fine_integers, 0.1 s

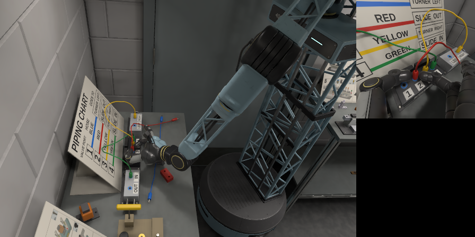R 779 -7 67, 50 -73 -47, -82 -58 2, 17, tips 0 -21 158, 30 112 167, 0 19 160, -30 111 167. Camera 958 721 955, -34 -65 -68, -92 38 9
77937,-738,6701,20832,-10649,12439,1692,0,-2123,15765,3034,11209,16661,0,1899,16039,-3034,11081,16745

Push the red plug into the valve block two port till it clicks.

78166,-1085,8084,20832,-10654,12434,1683,0,-2096,15777,3034,12209,15961,0,1943,16039,-3034,12181,15945
